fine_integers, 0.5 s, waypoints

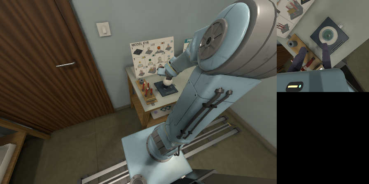R 411 -213 163, 49 -33 -81, -56 -83 -1, 46. Base. Camera 11 158 601, 59 -22 -78, -35 -94 0
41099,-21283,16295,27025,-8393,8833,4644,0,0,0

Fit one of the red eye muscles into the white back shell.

39857,-15491,15702,24753,-16451,3513,3838,-1,15,1
